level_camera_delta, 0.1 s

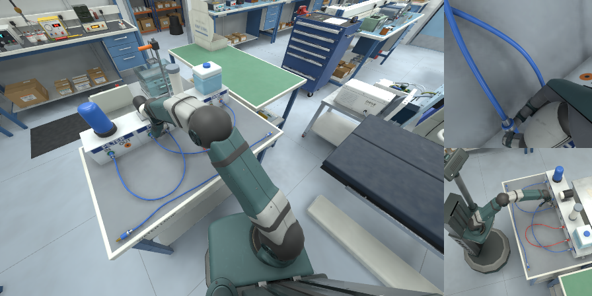R -303 580 575, 11 68 73, -66 60 -45, 3, tips 16 35 124, 16 60 125, 7 45 63. Base. Camera 632, 0 79 61, 100 0 0

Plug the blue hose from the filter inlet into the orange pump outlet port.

R497500505501500501497t505533484i507467482m500500500 B500500500
